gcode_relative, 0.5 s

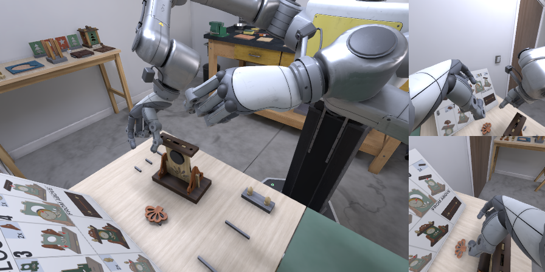R 700 -175 190, 39 39 -83, 31 -91 -28, 41, tips 13 11 129, 16 90 131, 6 47 80, -11 43 71. L 628 1 350, 26 -67 -70, -92 6 -39, 27, tips 15 -21 122, 17 -81 123, 7 -47 80, -11 -43 71. Base. Camera 817 249 539, -47 -63 -61, -79 62 -2

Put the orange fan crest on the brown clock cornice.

T1 G91 G1 X29.2 Y49.8 Z-68.2 A-15.6 B12.0 C2.4 S41.3
T2 G91 G1 X5.2 Y76.8 Z1.3 A-4.9 B-11.4 C-14.9 S27.5
